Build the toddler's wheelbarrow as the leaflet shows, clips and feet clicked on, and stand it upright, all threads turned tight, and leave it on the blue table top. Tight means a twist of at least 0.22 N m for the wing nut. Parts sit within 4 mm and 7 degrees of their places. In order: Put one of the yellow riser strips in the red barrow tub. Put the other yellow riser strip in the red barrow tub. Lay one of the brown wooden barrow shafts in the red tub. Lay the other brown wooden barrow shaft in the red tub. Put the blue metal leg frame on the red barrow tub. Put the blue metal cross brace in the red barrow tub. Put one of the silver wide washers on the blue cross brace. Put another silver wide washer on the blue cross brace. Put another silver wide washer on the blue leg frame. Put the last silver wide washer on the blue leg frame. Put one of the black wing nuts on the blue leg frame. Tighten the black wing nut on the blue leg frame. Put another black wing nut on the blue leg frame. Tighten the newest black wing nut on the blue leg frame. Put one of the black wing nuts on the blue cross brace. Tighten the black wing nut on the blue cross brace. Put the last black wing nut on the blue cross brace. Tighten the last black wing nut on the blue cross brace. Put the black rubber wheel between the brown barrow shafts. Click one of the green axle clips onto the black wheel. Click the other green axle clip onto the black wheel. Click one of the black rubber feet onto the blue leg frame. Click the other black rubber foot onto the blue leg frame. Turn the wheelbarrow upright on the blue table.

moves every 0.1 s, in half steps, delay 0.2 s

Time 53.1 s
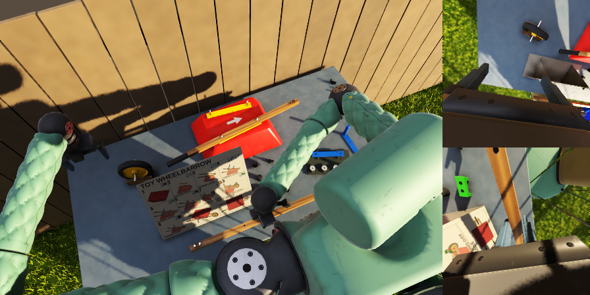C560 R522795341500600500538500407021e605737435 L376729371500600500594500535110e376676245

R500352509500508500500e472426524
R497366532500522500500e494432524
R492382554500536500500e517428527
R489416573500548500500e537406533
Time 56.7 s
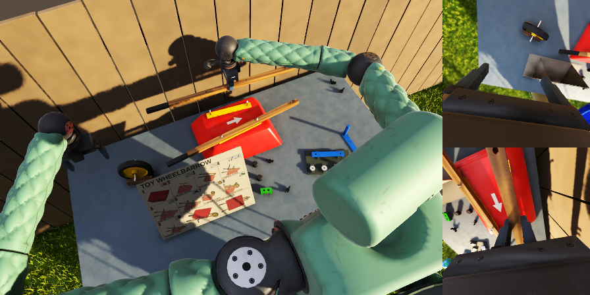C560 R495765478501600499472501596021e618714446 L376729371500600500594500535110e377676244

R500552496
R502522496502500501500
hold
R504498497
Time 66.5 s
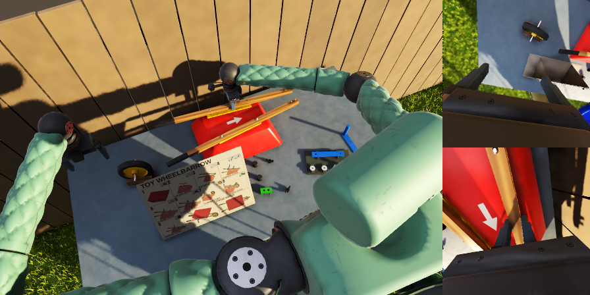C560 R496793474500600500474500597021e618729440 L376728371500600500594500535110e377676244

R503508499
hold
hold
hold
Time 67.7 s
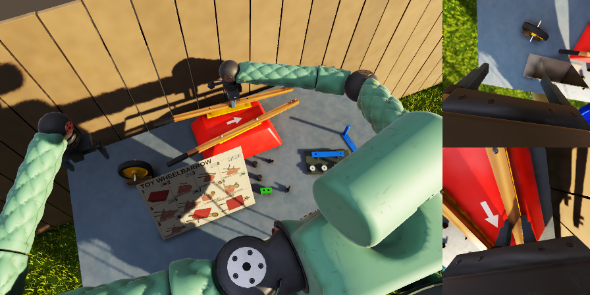C560 R496788474500600500474500596021e619728441 L376728371500600500594500535110e377676244

R497482519
R496490520
R498496512
hold
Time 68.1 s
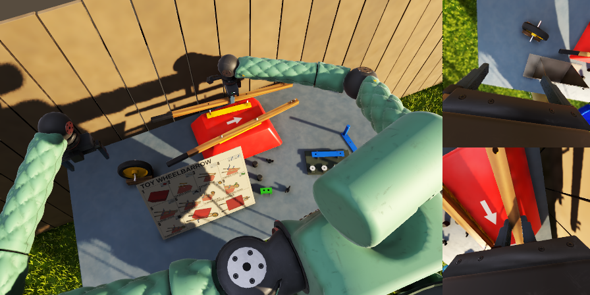C560 R495784477500600500474500596021e618725442 L376729371500600500594500535110e377676244

hold
hold
R506502492
R508506484
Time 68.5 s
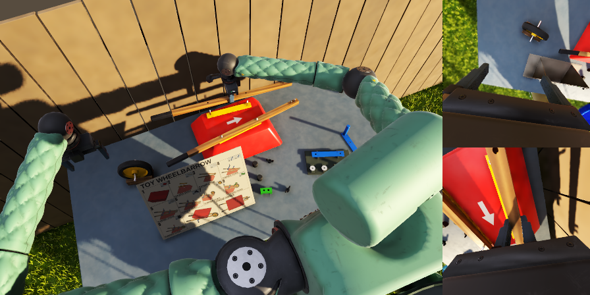C560 R495784479500600500474500596021e617725442 L376728371500600500594500535110e377676244

R509510478
R507510479e492506498
R506508485
R503504495
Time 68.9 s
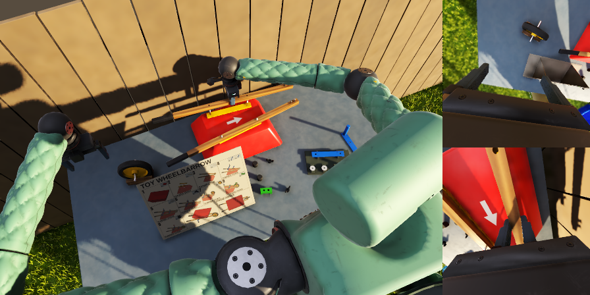C560 R496786476500600500474500597021e618726441 L376729371500600500594500535110e377676244

R504506497
R503508499
hold
R501498498
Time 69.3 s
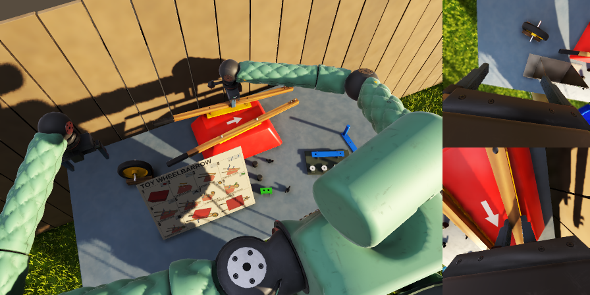C560 R496789474500600500474500596021e619727441 L376729371500600500594500535110e377676244

hold
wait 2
R503504499
R503514499
R504520497
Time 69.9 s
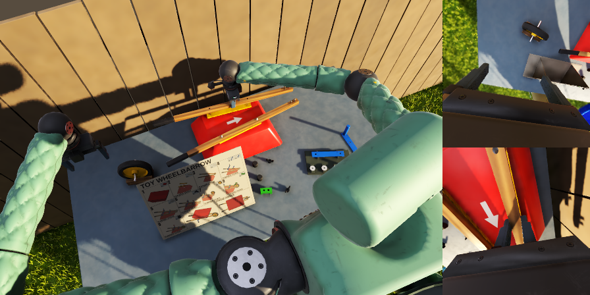C560 R496789474500600500474500596021e619727441 L376729371500600500594500535110e377676244

R503522499
R503522499
R504518497
R503506499
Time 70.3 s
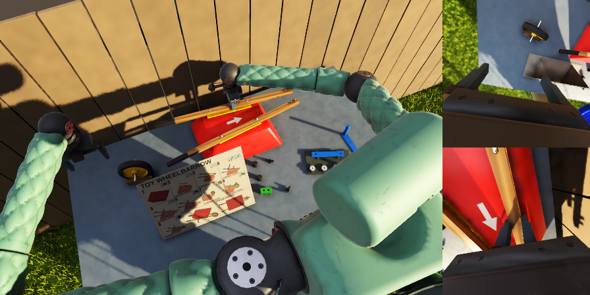C560 R496794475500600500474500597021e618729440 L376729371500600500594500535110e377676244

R503504499
hold
hold
R503492499
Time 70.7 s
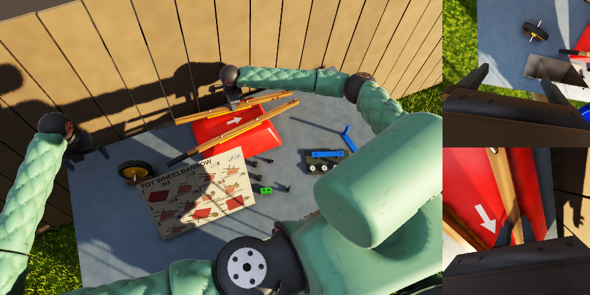C560 R496796475500600500474500597021e618730440 L376728371500600500594500535110e377676244

R503480499
R503468499
R502458496
R502456496
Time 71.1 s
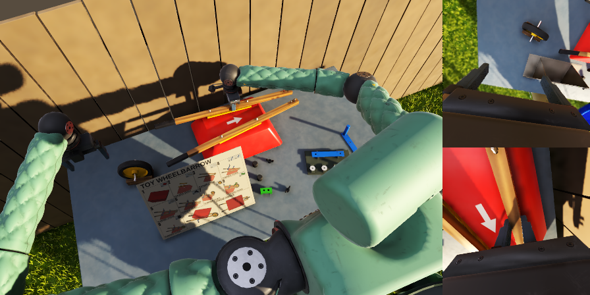C560 R496794475500600500474500597021e618730440 L376729372500600500594500535110e376676244

R503458499
R502466505
R498472512
R495484518
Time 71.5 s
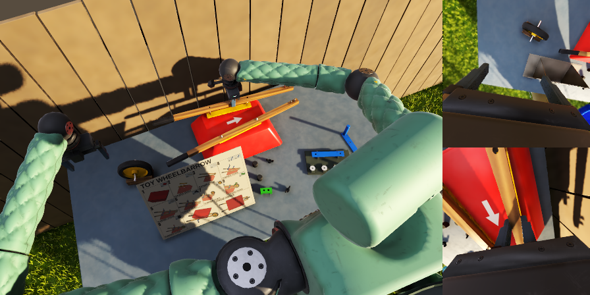C560 R496786475500600500474500596021e619726441 L376728371500600500594500535110e377676244

R496492520
R500496513
hold
hold
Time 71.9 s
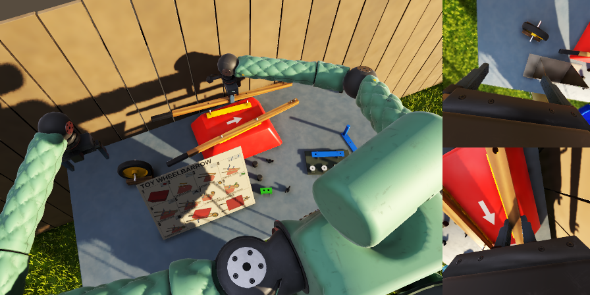C560 R495784479500600500474500596021e617724442 L376729371500600500594500535110e377676244

hold
hold
hold
R503500490
R505504482
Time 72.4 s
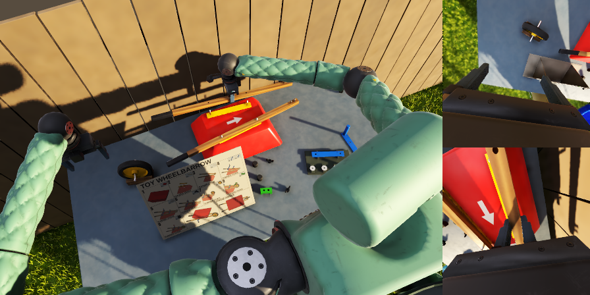C560 R495784479500600500474500596021e617724442 L376728371500600500594500535110e377676244

R508508477
R507508479
R505506487
R503504495
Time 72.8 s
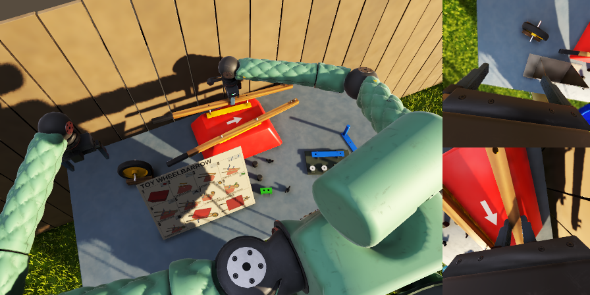C560 R496786475500600500474500596021e618725442 L376729371500600500594500535110e377676244

R501506498
R501506498
R503502499
R503498499
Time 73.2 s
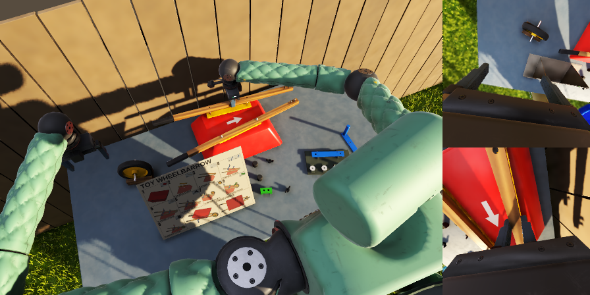C560 R496788475500600500474500596021e619727441 L376729371500600500594500535110e377676244

hold
hold
R504504497
R504514497
R503520499
